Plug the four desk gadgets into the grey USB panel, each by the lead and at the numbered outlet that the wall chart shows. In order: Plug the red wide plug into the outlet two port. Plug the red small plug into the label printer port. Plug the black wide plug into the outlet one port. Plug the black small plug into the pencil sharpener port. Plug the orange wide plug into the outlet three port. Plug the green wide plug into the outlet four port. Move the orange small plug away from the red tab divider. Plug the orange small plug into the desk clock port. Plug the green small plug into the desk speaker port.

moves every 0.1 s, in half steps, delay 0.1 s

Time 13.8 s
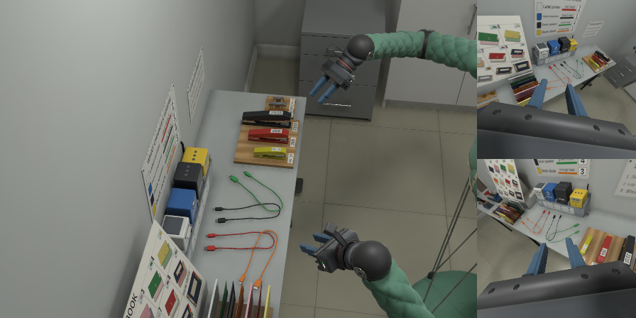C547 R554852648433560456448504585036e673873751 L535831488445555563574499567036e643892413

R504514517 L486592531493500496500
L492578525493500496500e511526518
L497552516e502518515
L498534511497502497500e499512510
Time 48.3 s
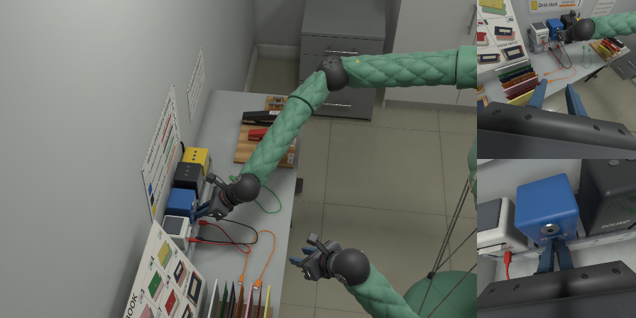C547 R457907575427568511516500599011e573838666 L531856497449562559575500566036e647899418

hold
hold
hold
R504496501500500500515
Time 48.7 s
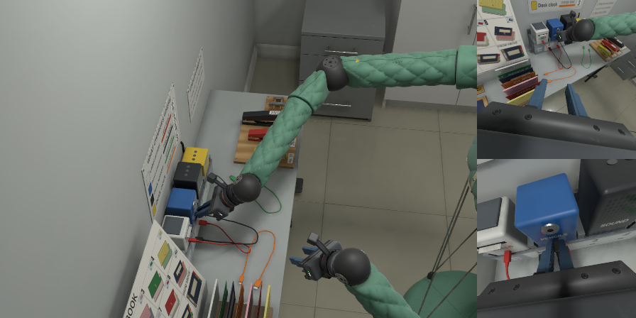C547 R457907575427568511516500599011e573838666 L531856497448562559576500566036e647899418

hold
hold
hold
R503494500
R513480498
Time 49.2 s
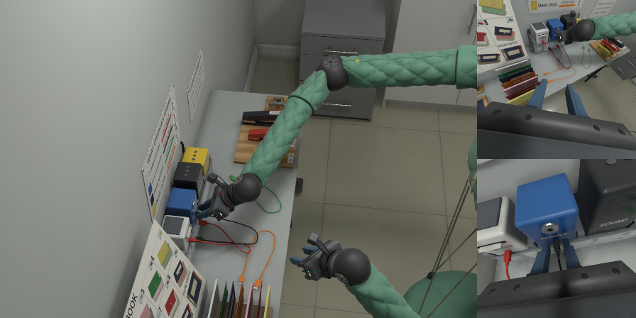C547 R457907575428568511516500599026e573838667 L531856497448562559576500566036e647899418

R525466495500498500508
R536464486500490500500e498484506
R545474473500480500500e501486511
R555496450500464500500e504496514
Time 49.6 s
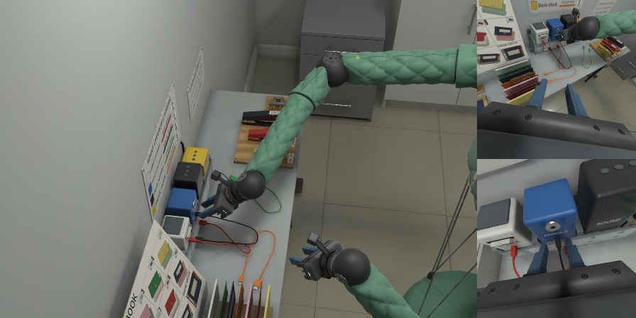C547 R461903573427568510513500599034e573835669 L531856497448562559576500566036e647899418

R565518432500450500500
R570530423501442498500
R570530420500440497500
R574532418498438499500e500504497
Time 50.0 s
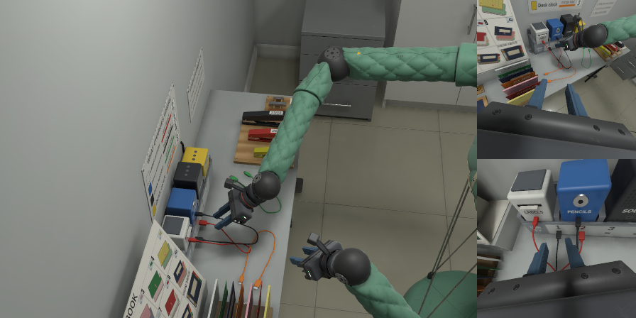C547 R473905560428568487482499598034e574834674 L531856497448562559575500566036e647899418

R575532420498438499500e495496488
R574528421500440500500e492486479
R577530421500440500500e485474466
R576528423498440499500e480460453
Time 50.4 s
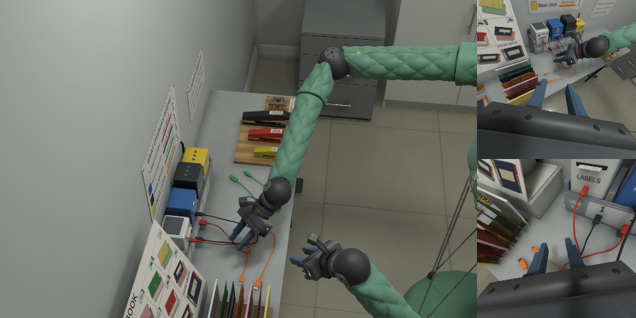C547 R488912543440569458442500582034e574833675 L531856497448562559576500566036e647899418

R574528427500442497500e476440439
R558532442500452497500
R542534455500460500500e476440418
R522532474500474500500e484472436
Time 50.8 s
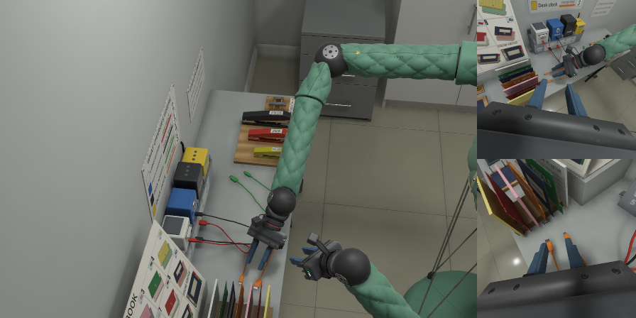C547 R502919528462569439415500553034e570823666 L531856497448562559575500566036e647899418

R512526486500484500500e491504458
R508514497498492499500e497508476
R508504499e497508482
Re498504485
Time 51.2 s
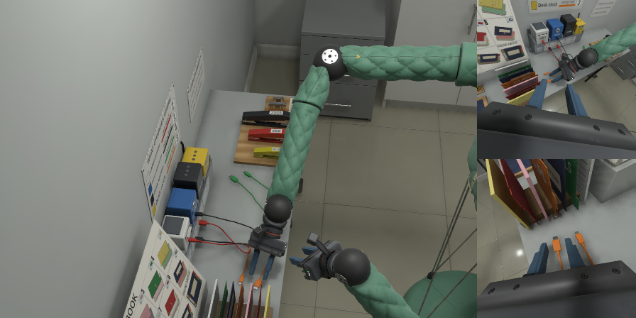C547 R504925525471569434409501541034e569821659 L531856497449562559576500566036e647899418

hold
hold
hold
hold
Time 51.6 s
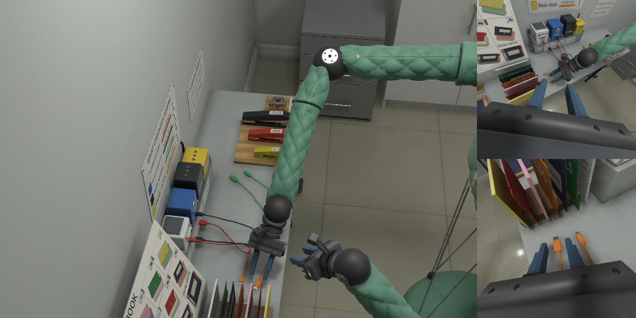C547 R504925524471569434409501541034e569820659 L531856497448562559575500566036e647899418

R510498501
hold
hold
hold
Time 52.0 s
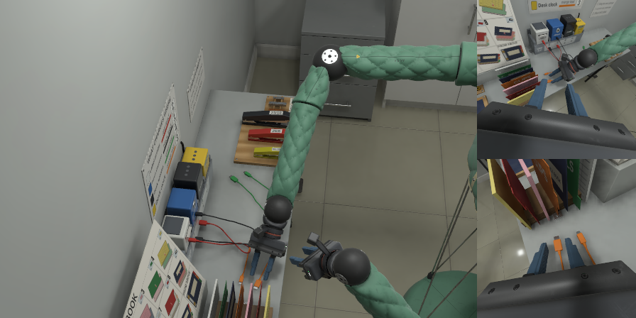C547 R505925524471569434409501541034e569821659 L531856497448562559576500566036e647899418

R504502498502500501500e499524489
R503510497502498501500e502534491
R502516494e502544489
R502512494499496502500e502542489
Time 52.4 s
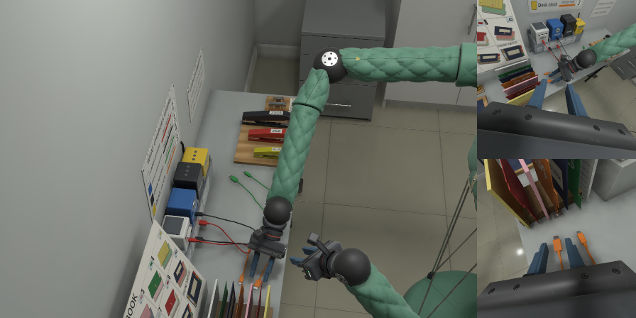C547 R504927524471569434408500540034e569823659 L531856497448562559576500566036e647899418

R504516495e504542490
R501508498500498503500
R505504497
hold
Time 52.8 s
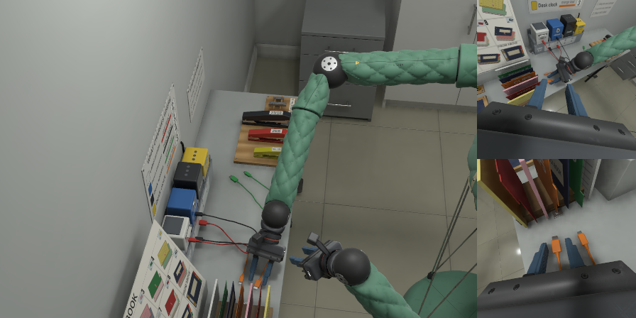C547 R504930523472569433408499538034e569828658 L531856497448562559576500566036e647899418

hold
R506496502500500500466
hold
hold
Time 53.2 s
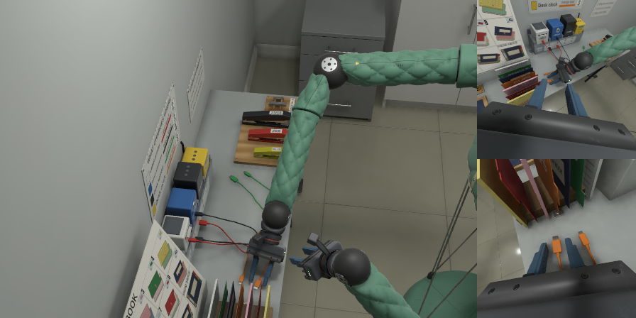C547 R504930522472569433407499538033e569828658 L531856497448562559576500566036e647899418

R504496501
hold
hold
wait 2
R506478505500502500500
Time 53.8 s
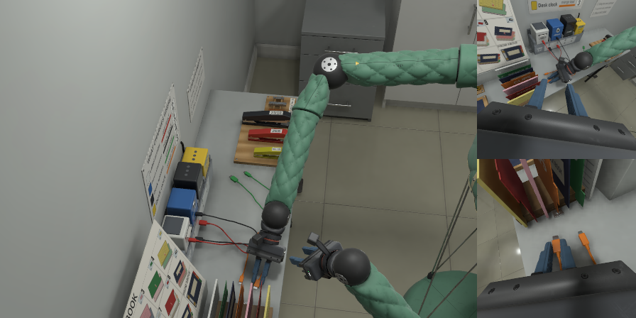C547 R504930522472569433407499538016e569828658 L531856497448562559576500566036e647899418

R508458509500506500500
R510440519500510500500
R515438532500514500500
R524452558498522499500e527548585
